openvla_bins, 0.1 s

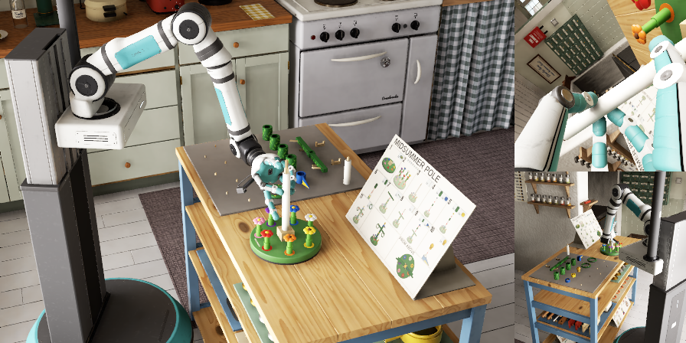R 82 50 2081, 49 53 -70, 87 -26 42, 19, tips 0 -19 146, 89 -29 145, 10 13 146, -11 13 146, -89 -29 145. Base. Camera 2073, -1 -86 -50

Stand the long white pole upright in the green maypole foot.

128 127 127 128 128 128 7 128 119 134 128 128 128 130 131 130 126 131 130 128 128 128 128 128 128
